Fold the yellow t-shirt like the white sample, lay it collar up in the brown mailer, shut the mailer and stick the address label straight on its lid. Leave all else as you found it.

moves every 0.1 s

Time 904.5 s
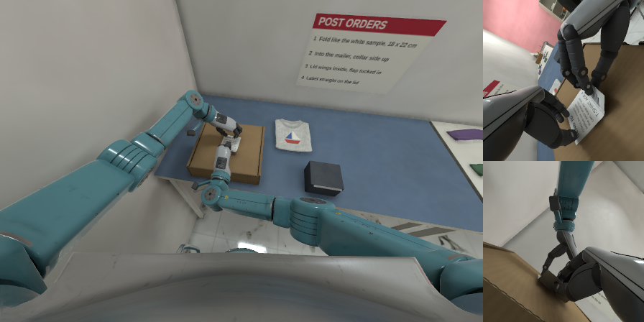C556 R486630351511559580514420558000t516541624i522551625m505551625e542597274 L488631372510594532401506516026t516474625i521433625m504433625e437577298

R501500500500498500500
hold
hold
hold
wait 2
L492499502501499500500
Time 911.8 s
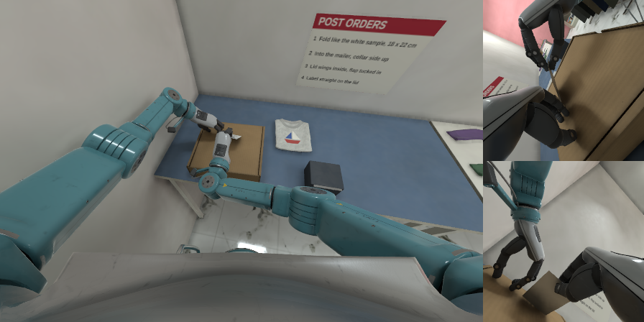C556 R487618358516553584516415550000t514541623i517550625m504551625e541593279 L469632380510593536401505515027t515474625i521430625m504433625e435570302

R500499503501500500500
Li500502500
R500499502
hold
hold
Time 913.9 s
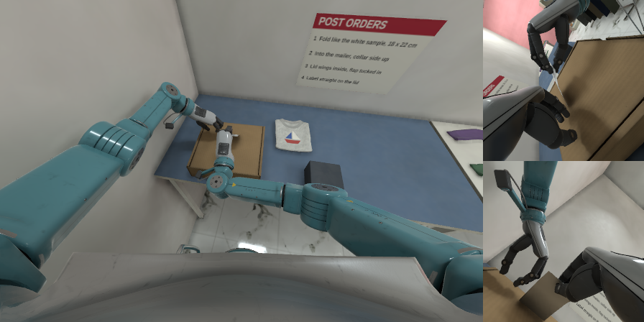C556 R487617358509552585506414552000t513541624i517550625m504551625e548594281 L469629379510594532401505515026t515474624i521433625m504433625e434568302

R499506497 L501498499
R499507496 L502498499
R499508495499500500500 L502498499
R499510494 L503498499
R499511494 L502499498
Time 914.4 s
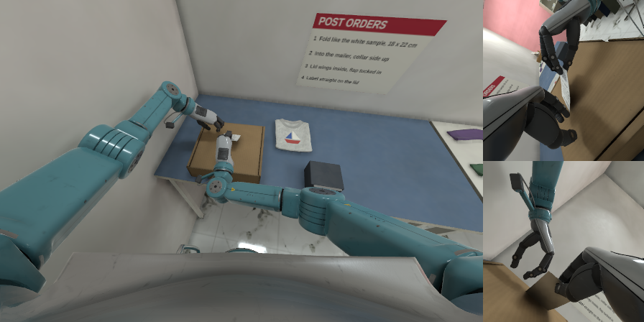C556 R486621355509553585506415552000t513541624i517550625m504551625e547595279 L470628378510594532401506515026t515474624i521433625m504433625e433570301

R499510494 L502499498
R499509494 L503499499
R500507495499500500500 L504500499
R500505497 L506500498
R500503499 L508500497
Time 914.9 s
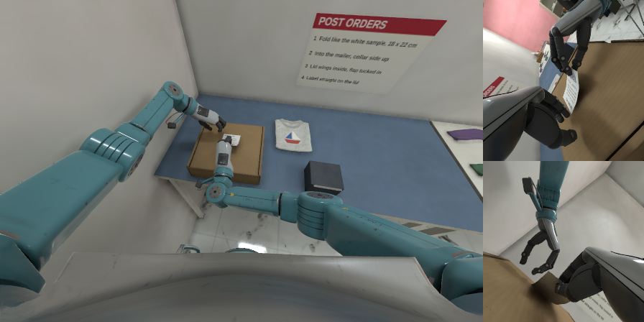C556 R486625353509553584506415553000t513541624i517550625m504551625e546596277 L472627377510594532401505515026t515474624i521433625m504433625e433571300

R500502499 L510500497
L514500497
R500500500 L517501496
L518502495
L519502495
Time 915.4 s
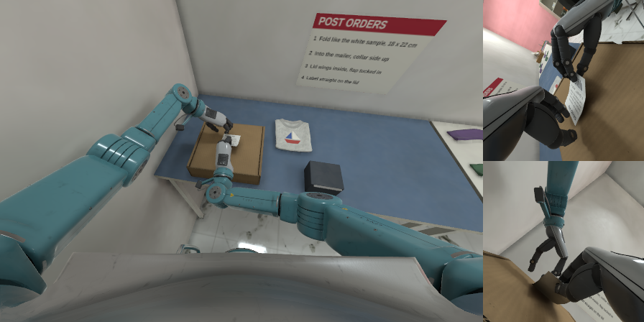C556 R486625353509553584506415553000t513541624i517550625m504551625e546596277 L480628375510594532401505515026t515474624i521433625m504433625e434574299

L521502495
L523502495
L518502496
L509501498
hold
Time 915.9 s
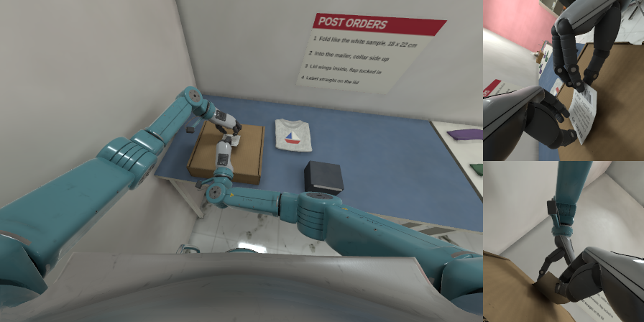C556 R486625353509553584506415553000t513541624i517550625m504551625e546596277 L488629373510594532401505515026t515474624i521433625m504433625e438576298

hold
hold
R500502500 L500500499
R500504499 L500501499
R500504498 L500502499
R500504499499500501500 L500502499
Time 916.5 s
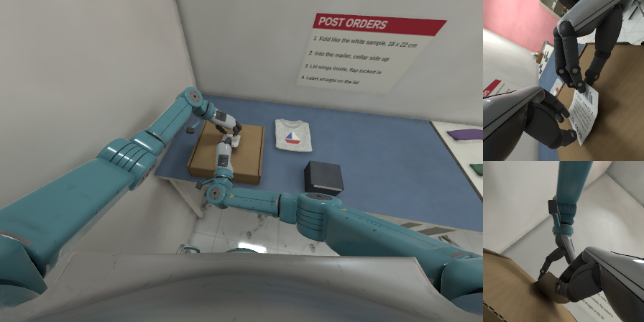C556 R486626352509553584506415553000t513541624i517550625m504551625e545597276 L488629373510594532401506515026t515474624i521433625m504433625e438576298

R500504499 L501502499
R500504499 L500502499
R500504499t500518492 L500502499
R500505499 L500502499
R499505499499500500500 L501502499
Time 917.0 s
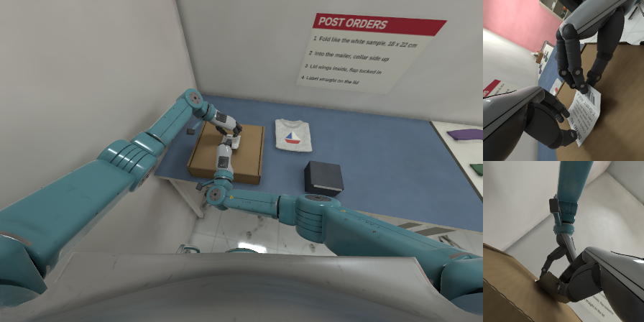C556 R486628352509554584506416554000t513541623i517550625m504551625e545597275 L488630372510594532401506515026t515474624i521433625m504433625e438577298

R499504499 L501502498
R500504499 L501502498
R500504499e499498502 L500502499
hold
hold
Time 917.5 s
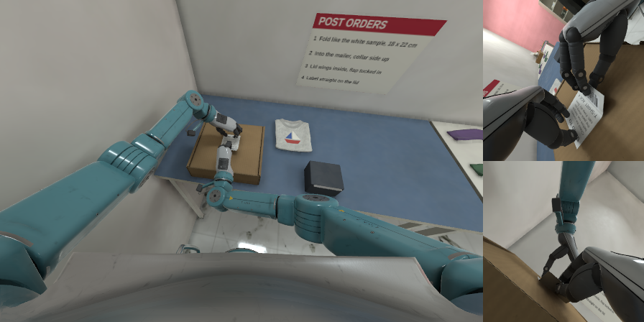C556 R486630351509555583506416554000t513541623i517550625m504551625e544597276 L489631372510594532401506515026t515474624i521433625m504433625e438578297

R500500500
hold
hold
L500502499
L500505498
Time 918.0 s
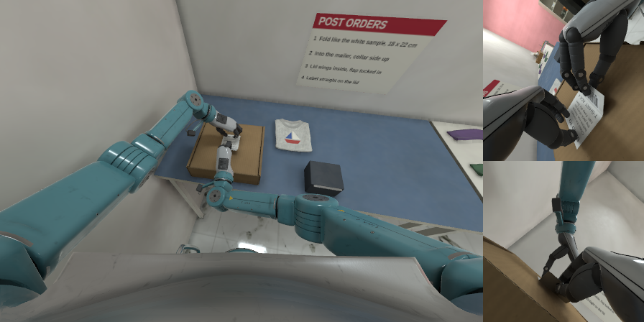C556 R486630352509555583507416554000t513541623i517550625m504551625e544597276 L489631372510594532401506515026t515474624i521433625m504433625e438578297

L499507497
L500507497i500499500
L500507497
hold
hold
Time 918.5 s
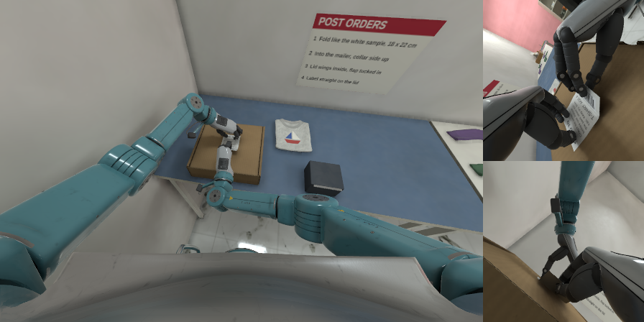C556 R486630352509555583507416554000t513541623i517550625m504551625e544597276 L489632371510594533401505515026t513474624i521433625m504433625e437579296

Lt502499500
Lt503499500
L499506499
hold
Lt504499500
hold
Li501499500
Lt505499500
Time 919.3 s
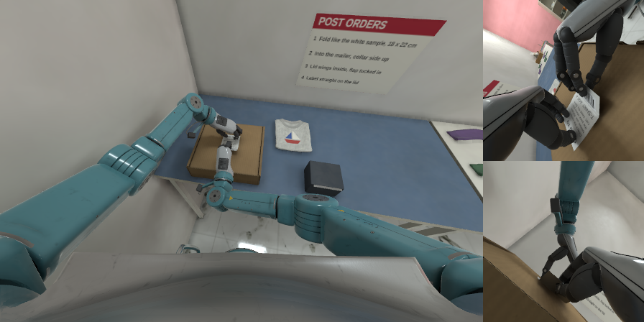C556 R486630352509555583507416554000t513541623i517550625m504551625e544597276 L489632371510594533401506515026t514474624i521433625m504433625e437579296

hold
hold
Rt501500500i499504501m500505500 Lt505499501i500499501
Rt500501500i499505501
Rt500501500m501505500 L500506498
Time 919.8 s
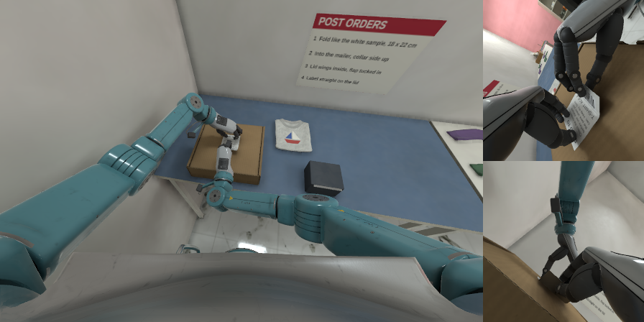C556 R486630352509555583507416554000t513541623i516554625m504555625e544597276 L489632371510594533401505515026t514473625i521433626m504433625e437579296

Rt500501500i499505501m500505500
Rt500500499i499505501m500505500
Rt500499500i499505501m499505500 Lt506500500
Rt500500499i499505500m499506500
Rt500501500i499505500m499507500 Li499499500
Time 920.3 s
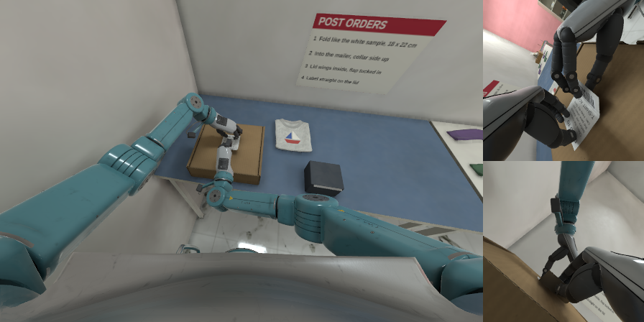C556 R486630352509555583506416554007t513540623i515561626m503563625e544597276 L489632371510594533401505515026t514474625i521433626m504433625e437579296

Rt500501500i499505500m500507501
Ri499505500m500505501 Lt506500500
Ri499505500
Ri499505500
Ri500503499 Li501500500
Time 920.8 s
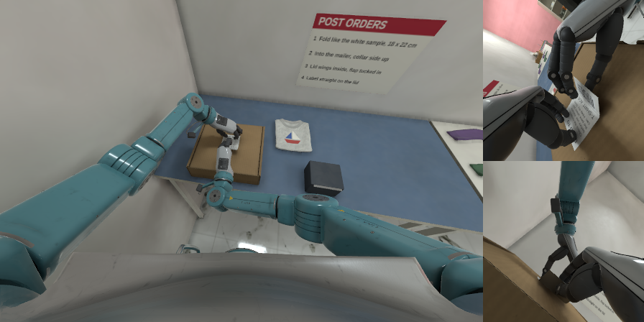C556 R486630352509555583506416554013t513541623i515567626m503570626e544597276 L489632371510594533401505515026t514474624i520432626m504433625e437579296

hold
R500501499 Lt507500500
hold
R500500498
Lt506499500
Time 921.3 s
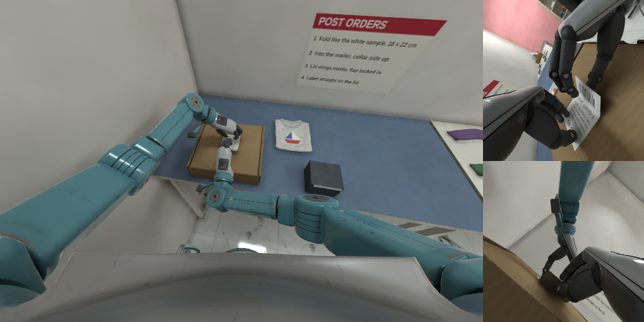C556 R486631351509555583506416554014t513540624i515568625m503570626e544597276 L489632371510594533401505515026t515474624i521432626m504433625e437579296

R499500498 Li500500499
R499500498 Lt506499500
R500500500
hold
Li500500501
